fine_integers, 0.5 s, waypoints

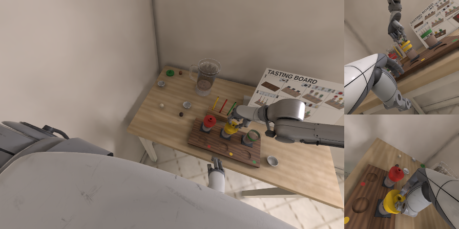R 511 -152 135, 0 0 -100, 33 94 0, 6, tips 16 35 133, 17 66 135, 7 48 67, -11 46 60. L 302 -125 22, 56 14 -82, -80 -19 -57, 69, tips 12 -8 134, 26 -93 135, 7 -93 136, -11 -43 71. Base. Head 21 58. Camera 118 21 727, 49 19 -85, 35 -94 0
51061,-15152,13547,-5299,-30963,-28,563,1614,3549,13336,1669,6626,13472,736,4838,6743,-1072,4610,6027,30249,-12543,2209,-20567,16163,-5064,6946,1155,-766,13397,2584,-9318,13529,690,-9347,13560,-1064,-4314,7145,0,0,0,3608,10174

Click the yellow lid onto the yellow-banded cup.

51051,-15069,12206,-5305,-30979,-49,0,1707,5249,12777,1936,4898,12864,732,4839,6786,-1070,4570,6052,30235,-12505,2216,-20479,16252,-5119,6949,1172,-772,13400,2584,-9333,13530,688,-9361,13562,-1069,-4398,7077,0,-2,-4,3588,10148
